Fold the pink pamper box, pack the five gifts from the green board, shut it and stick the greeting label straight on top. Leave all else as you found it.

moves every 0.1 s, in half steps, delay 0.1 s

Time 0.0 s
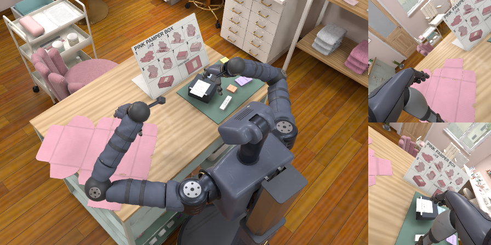C553 R545784516500600500440500580096t515488623i521606624m504606625r487607622l472604602e618782527 L462774452500600500560500420096t515512623i521394624m504394625r487393622l472396602e439777383

hold
R500496500 L500496500
R500486500e500486500 L500486500e500486500
R500474500e502472500 L500472500e500472500
R500462498e500462500 L502460500e500462500
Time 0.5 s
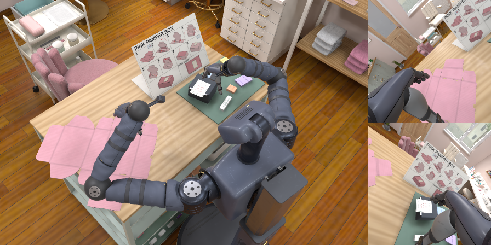C553 R544781516500600500440500580096t515488623i521606624m504606625r487607622l472604602e618778527 L462771452500600500560500420096t515512623i521394624m504394625r487393622l472396602e439774383

R502452498e496458500 L502452498e500458504
R502448500e496454500 L500450498e500454504
R500456500e500456500 L500456500e500456500
R500458500e500458500 L500458500e500458500
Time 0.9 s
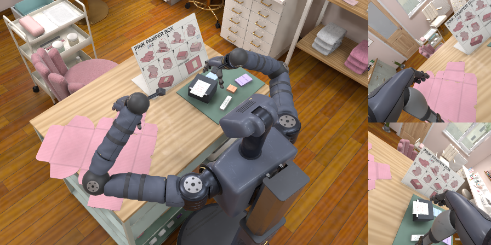C553 R545772516500600500440500580096t515488623i521606624m504606625r487607622l472604602e617771527 L462761452500600500560500420096t515512623i521394624m504394625r487393622l472396602e439766383

R500460500e500462500 L500462500e500462500
R500458500e500458500 L500460500e500460500
R500460500e502458500 L500460500e500458498
R500458500e500458500 L500458500e500458500
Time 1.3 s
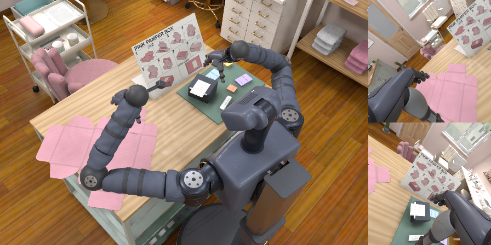C553 R545762516500600500440500580096t515488623i521606624m504606625r487607622l472604602e617762527 L462752452500600500560500420096t515512623i521394624m504394625r487393622l472396602e439757384

R500458500e500460500 L500458500e500458500
R500458500e500458500 L500458500e500458500
R500460500e502460500 L500460500e500460498
R500464500e502462500 L500464498e500462498
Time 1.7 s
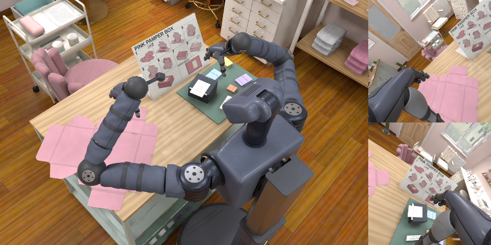C553 R545752516500600500440500580096t515488623i521606624m504606625r487607622l472604602e618750527 L462742452500600500560500420096t515512623i521394624m504394625r487393622l472396602e439745383

R500472500e506466500 L500472498e500466494
R500484498e504480500 L500484500e500480494
hold
hold
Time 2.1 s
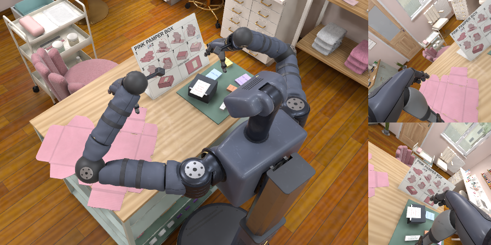C553 R545748515500600500440500580096t515488623i521606624m504606625r487607622l472604602e618746527 L462738451500600500560500420096t515512623i521394624m504394625r487393622l472396602e439741382

hold
hold
hold
B500500498
B500500493
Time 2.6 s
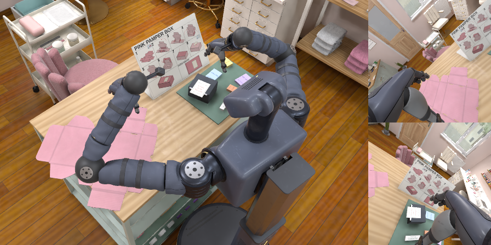C553 R545748516500600500440500580096t515488623i521606624m504606625r487607622l472604602e618745527 L462738452500600500560500420096t515512623i521394624m504394625r487393622l472396602e439741383

B500500485
R502500502 B500500477
L504498502 B500500469
R504500502 L504498502 B500500462
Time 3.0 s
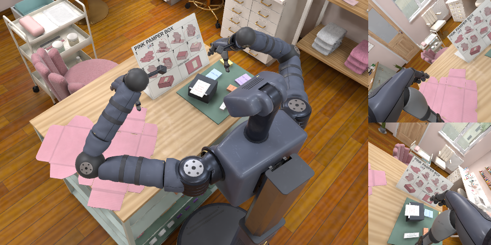C553 R549748517500600500444500583096t515488623i521606624m504606625r487607622l472604602e623745525 L464738456500600500556500417096t515512623i521394624m504394625r487393622l472396602e438741388

B500500456
B500500450
B500500444
R502500500 L502500502 B500500438
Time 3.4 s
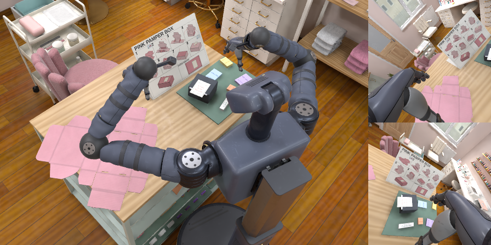C553 R568748520500600500457500590096t515488623i521606624m504606625r487607622l472604602e646746515 L475738473500600500543500410096t515512623i521394624m504394625r487393622l472396602e439741413

B500500433
B500500429
B500500426
B500500423
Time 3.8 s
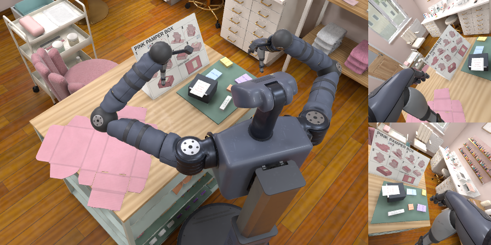C553 R591748519500600500474500597096t515488623i521606624m504606625r487607622l472604602e664746502 L490738491500600500526500403096t515512623i521394624m504394625r487393622l472396602e443741435

B500500420
B500500419
R502500498 B500500418
B500500418
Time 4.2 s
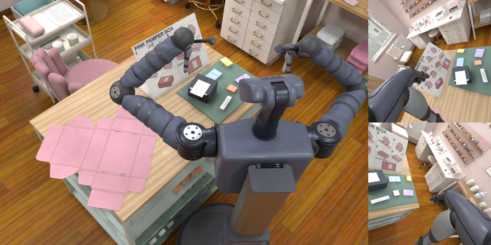C553 R620748512500600500498500600096t515488623i521606624m504606625r487607622l472604602e687746478 L516738509500600500502500400096t515512623i521394624m504394625r487393622l472396602e457741466

B500500419
B500500420
B500500422
B500500426
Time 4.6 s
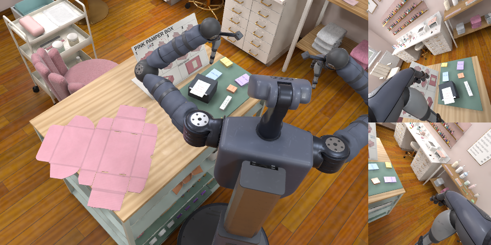C553 R648748497500600500523500597096t515488623i521606624m504606625r487607622l472604602e703746448 L546738520500600500477500403096t515512623i521394624m504394625r487393622l472396602e478741494

B500500430
B500500433
R498498500 B500500438
B500500444
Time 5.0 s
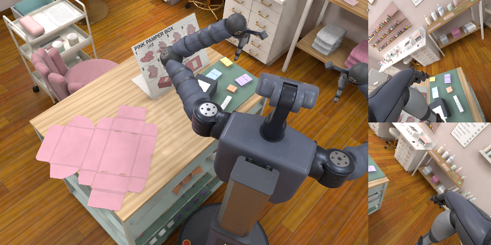C553 R670748477500600500546500589096t515488623i521606624m504606625r487607622l472604602e712746413 L577738524500600500454500411096t515512623i521394624m504394625r487393622l472396602e507741517

B500500450
B500500456
L496500500 B500500463
B500500471
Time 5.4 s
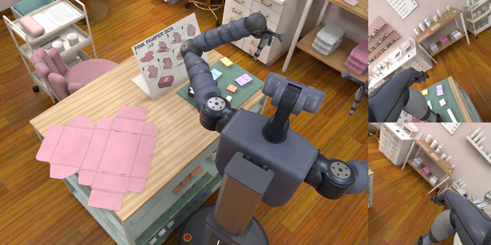C553 R680748464500600500558500582096t515488623i521606624m504606625r487607622l472604602e713746397 L594738523500600500442500418096t515512623i521394624m504394625r487393622l472396602e521740524

R498500502 B500500478
B500500486
R498500502 B500500493
B496500498
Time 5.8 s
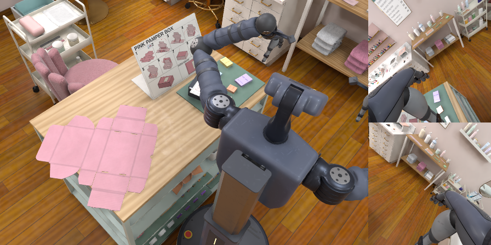C553 R685748456500600500564500577096t515488623i521606624m504606625r487607622l472604602e713746387 L603738521500600500436500423096t515512623i521394624m504394625r487393622l472396602e530741528

L498500500 B485500500
B472500501
R492494490 B460500501
B450500501
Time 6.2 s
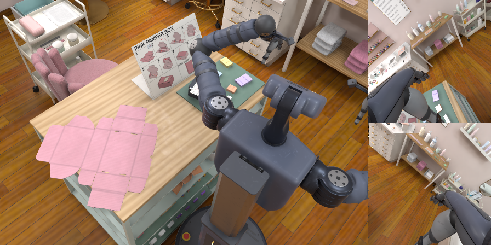C553 R681749453499600499564501577096t515488623i521606624m504606625r487607622l472604602e709746383 L600739518499600499436499423096t515512623i521394624m504394625r487393622l472396602e526741523

B443500500
L498498498 B440500500
B439500500
B441500500
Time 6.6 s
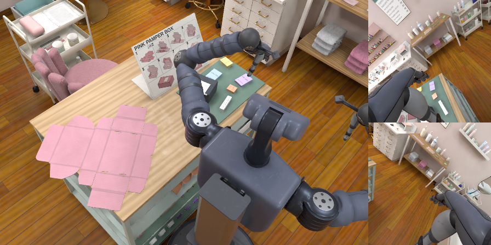C553 R665748433500600500564500577096t515488623i521606624m504606625r487607622l472604602e693745364 L583738498500600500436500423096t515512623i521394624m504394625r487393622l472396602e510741504

B447500500
B455500500
B466500500
B478500500
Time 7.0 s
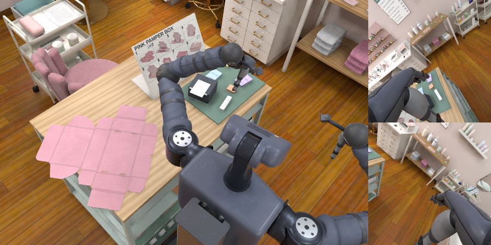C553 R649748414500600500564500577096t515488623i521606624m504606625r487607622l472604602e678745346 L567737479500600500436500423096t515512623i521394624m504394625r487393622l472396602e495741486

hold
B499500504
B501500510
B500500518
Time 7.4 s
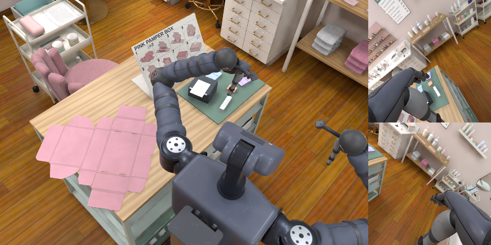C553 R646748411500600500563500578096t515488623i521606624m504606625r487607622l472604602e675746343 L564738476500600500437500422096t515512623i521394624m504394625r487393622l472396602e490741481

B500500525
L492498496 B500500531
B500500538
R500500504 B500500544
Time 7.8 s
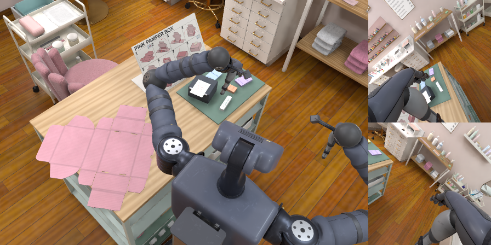C553 R641748418500600500558500582096t515488623i521606624m504606625r487607622l472604602e675745352 L555738477500600500442500418096t515512623i521394624m504394625r487393622l472396602e482741478

B500500550
L498500500 B500500555
B500500560
B500500565
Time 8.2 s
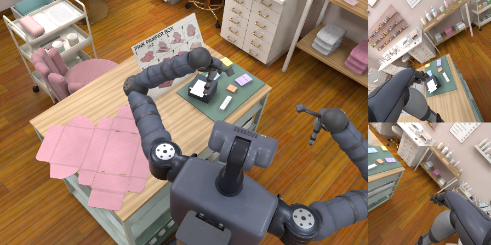C553 R630748433500600500545500589096t515488623i521606624m504606625r487607622l472604602e673745373 L536738478500600500455500411096t515512623i521394624m504394625r487393622l472396602e463741467

R498500500 B500500570
B500500573
L498500500 B500500576
B500500578
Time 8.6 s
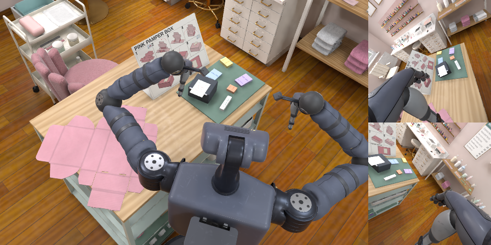C553 R610748451500600500525500597096t515488623i521606624m504606625r487607622l472604602e666745401 L509738475500600500475500403096t515512623i521394624m504394625r487393622l472396602e440741449

B500500580
B500500582
R500500500 B500500583
B500500583
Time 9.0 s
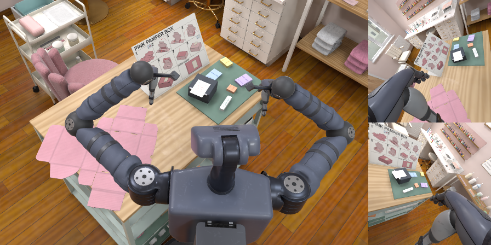C553 R584748465500600500500500600096t515488623i521606624m504606625r487607622l472604602e649745430 L479738463500600500500500400096t515512623i521394624m504394625r487393622l472396602e419741422

B500500582
B500500581
B500500579
B500500577
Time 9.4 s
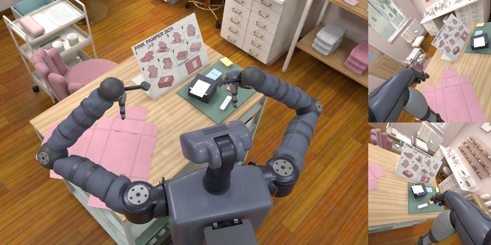C553 R550748473500600500472500596096t515488623i521606624m504606625r487607622l472604602e619745461 L450738442500600500528500404096t515512623i521394624m504394625r487393622l472396602e403741381

B500500574
B500500570
B500500566
L502498500 B500500562
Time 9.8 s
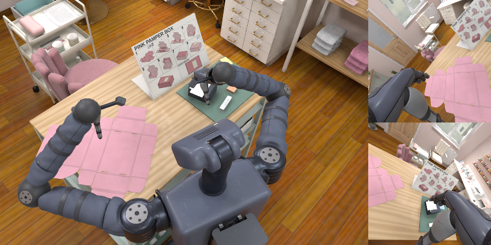C553 R525748473500600500454500589096t515488623i521606624m504606625r487607622l472604602e600745473 L433738423500600500546500411096t515512623i521394624m504394625r487393622l472396602e400741358

B500500557
B500500551
R502500500 B500500545
L502500502 B500500539
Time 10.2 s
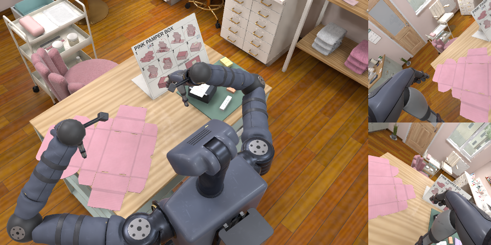C553 R503748469500600500439500579096t515488623i521606624m504606625r487607622l472604602e577745482 L422738403500600500561500421096t515512623i521394624m504394625r487393622l472396602e401741333

B500500532
B500500525
R504500502 B500500519
B500500512
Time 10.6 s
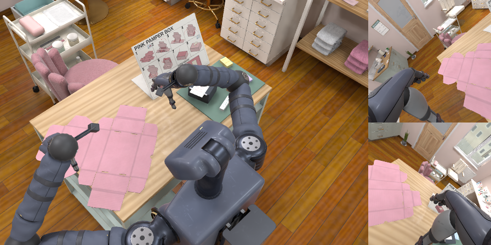C553 R492748464500600500431500572096t515488623i521606624m504606625r487607622l472604602e563745485 L418738391500600500569500428096t515512623i521394624m504394625r487393622l472396602e403741319

L502500502 B500500505
hold
hold
hold
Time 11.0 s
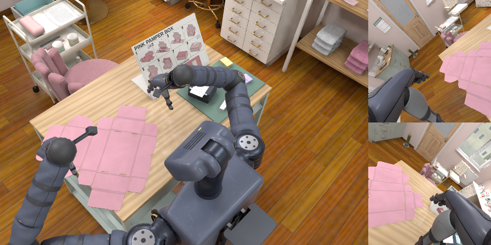C553 R489748464500600500429500571096t515488623i521606624m504606625r487607622l472604602e561746485 L417738388500600500571500429096t515512623i521394624m504394625r487393622l472396602e404741316

hold
R481534519500496500500e524500501 L499538518500506500500e501502480
R459568540500494500500e542504502 L499576536500510500500e503506466
R454580550500492500500e530516499 L498590542500512500500e501520478
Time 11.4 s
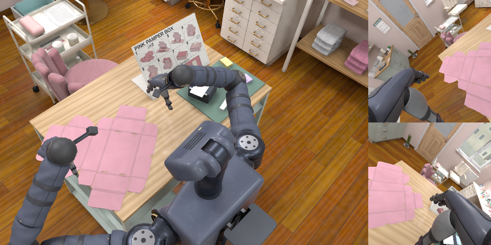C553 R488751465500600500428500570096t515488623i521606624m504606625r487607622l472604602e563746486 L417741390500600500569500428096t515512623i521394624m504394625r487393622l472396602e404741315

R454580550500492502500 L498590544502512500500e502538490
R454580548500492502500 L498590542502512500500e502542498
R454578546500492500500 L498588542500512500500e502540506
R454578546502492502500e490544492 L500588542500512500500e502544510
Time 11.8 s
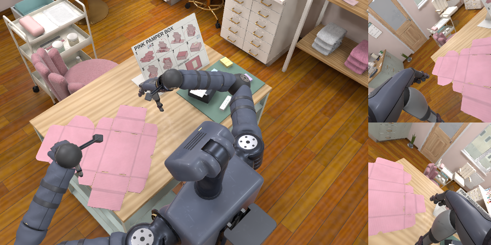C553 R478769476500600500424501565096t515488623i521606624m504606625r487607622l472604602e567752485 L417761399500600500563500422096t515512623i521394624m504394625r487393622l472396602e405748312

R454582548502492502500 L500590542502512500500e504552510
R454582548500492502500 L500590542502512500500e506552512
R452578548500492502500 L498588542500512500500
R454578546502492502500 L498588542500512500500
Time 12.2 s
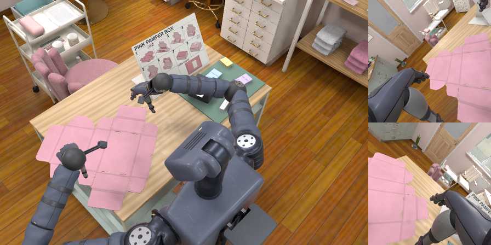C553 R467786486500600500420501561096t515488623i521606624m504606625r487607622l472604602e564760484 L416781409500600500555500416096t515512623i521394624m504394625r487393622l472396602e406758315

R454580546502494500500 L500588542502512500500
R454580546500494500500 L499588540502512502500
R452580546500492502500 L497588540502512502500
R454580548502492502500 L498588542500512500500
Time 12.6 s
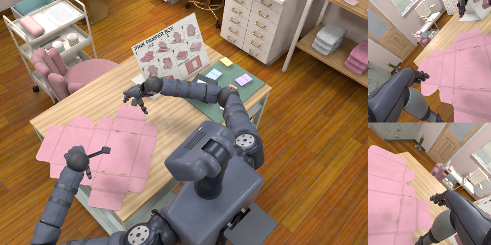C553 R457803496501600500417501556096t515488623i521606624m504606625r487607622l472604602e557767482 L416800418500600500547500412096t515512623i521394624m504394625r487393622l472396602e408767319

R454580548502492502500 L500588542500512500500
R454580546500492502500 L500588542502512500500e513532528
R456576544502492502500 L497584540502512500500
R463560535502494502500 L497568532502508502500
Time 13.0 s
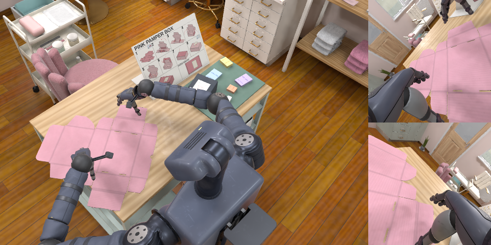C553 R447821507500600499414501551096t515488623i521606624m504606625r487607622l472604602e546773478 L416820428500600500538500407096t515512623i521394624m504394625r487393622l472396602e411776325

R475542523 L499546522502506502500
R488520510 L500522510
R498506502 L500504500500500500500
R500500500
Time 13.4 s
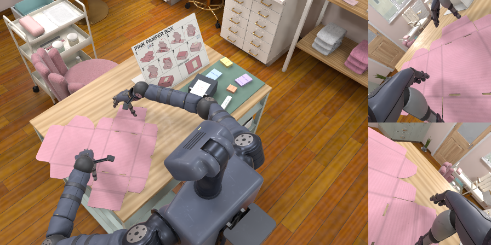C553 R441831512500600500412500548096t515488623i521606624m504606625r487607622l472604602e538775474 L415831433500600500533500406096t515512623i521394624m504394625r487393622l472396602e413780329

L500498500
hold
Lt517491502i501493497m500497500
Lt548461497i502480490m500484497r499493498l499498499
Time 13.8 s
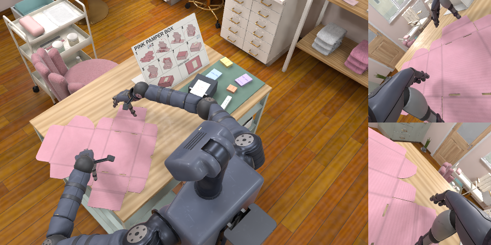C553 R441831512499600500413499548096t515488623i521606624m504606625r487607622l472604602e538775474 L415831433500600500533500406096t515512623i521394624m504394625r487393622l472396602e413780329

Lt559431479i504471482m500471491r498479491l496494496
Lt537412459i505469476m500463482r497474486l492488490
Lt498421456i504481482m500471481r496473481l491486488
Lt481451471i502491490m500485488l492487487
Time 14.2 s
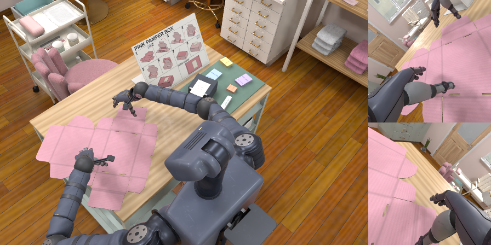C553 R441831512499600500413499548096t515488623i521606624m504606625r487607622l472604602e538775474 L415831433500600500533500406067t578447605i525366607m504364616r486374614l468391599e413780329

Lt483480489m501494494r499494495l496495494
Lt492496500i501500500m501507506r500502502l498498497
Lt493505508i502509508m500553523r501526516l500508506
Lt488513514i503517514m500600501r504579512l506543515
